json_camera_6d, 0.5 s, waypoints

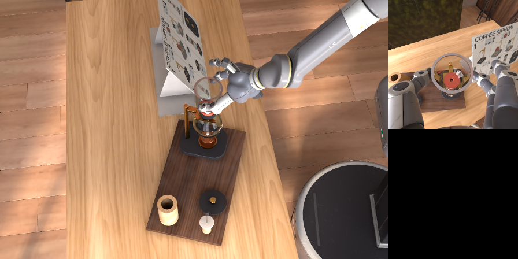R 48 -110 1662, -69 15 71, 34 -79 50, 80, tips 0 -56 176, 30 95 176, 0 48 178, -30 94 176. Camera 1648, -1 -54 -84
{"arm": {"position": [0.048, -0.110, 1.662], "rotation": [-0.637, -0.589, -0.496, 0.342, -0.793, 0.504], "gripper": 0.080, "thumb": [0.000, -0.056, 0.176], "index": [0.030, 0.095, 0.176], "middle": [0.000, 0.048, 0.178], "ring": [-0.030, 0.094, 0.176]}}

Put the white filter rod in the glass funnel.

{"arm": {"position": [0.048, -0.110, 1.662], "rotation": [-0.636, -0.588, -0.500, 0.338, -0.795, 0.504], "gripper": 0.099, "thumb": [0.000, -0.064, 0.176], "index": [0.030, 0.119, 0.161], "middle": [0.000, 0.059, 0.178], "ring": [-0.030, 0.118, 0.162]}}
